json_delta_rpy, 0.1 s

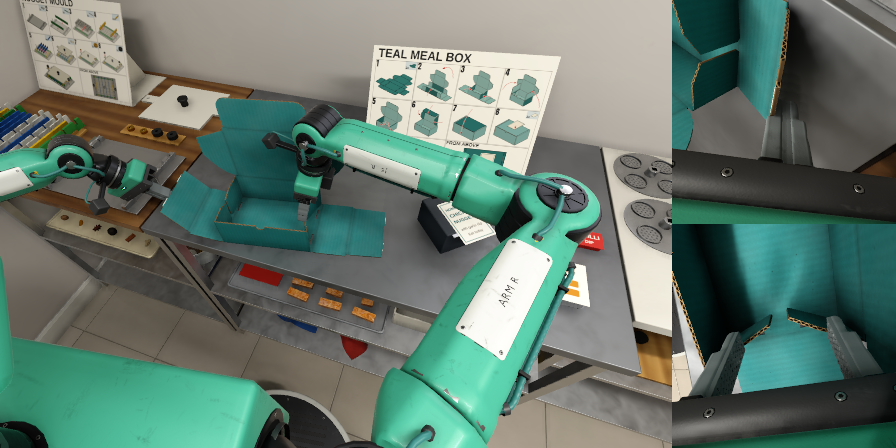R 570 -68 948, 3 21 -98, 100 0 3, 73. L 552 254 931, 26 -55 -79, -1 82 -57, 0. Base. Camera 103 -235 1521, 58 13 -80, 17 -99 -3

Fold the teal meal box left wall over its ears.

{"right": {"grip": 0.67}}
